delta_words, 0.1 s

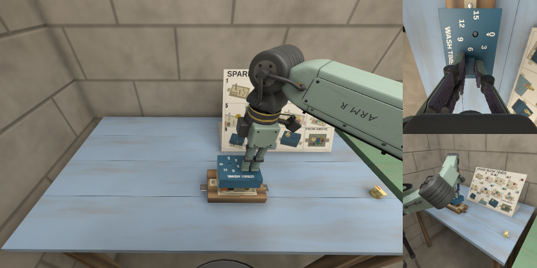R 128 348 290, 0 100 0, 1 0 100, 15. Base. Camera 477, 0 65 76, 100 0 0

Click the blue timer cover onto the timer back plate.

R down 5 tipaway 0 close 15 B500500500
